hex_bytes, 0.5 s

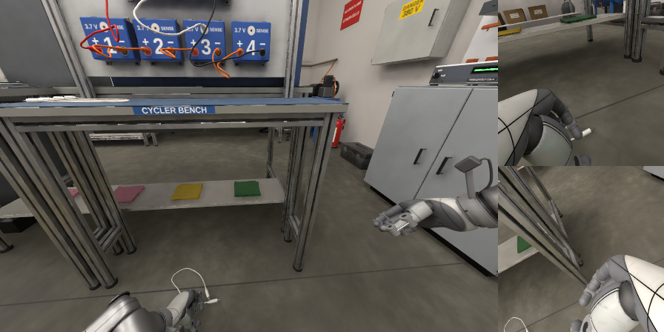R 313 311 298, -82 58 -1, 34 50 80, 10, tips 17 32 122, 18 70 124, 7 47 80, -11 44 72. L -163 700 281, 42 91 1, 3 -1 -100, 12, tips 17 -31 122, 18 -71 124, 7 -47 80, -11 -43 71. Base. Camera 804, 0 44 90, 100 0 0

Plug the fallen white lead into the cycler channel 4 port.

800800800800800800E668008008008008008008008008008008008007845129C48447FF795E2F800800800800800800800800800800800800800800800
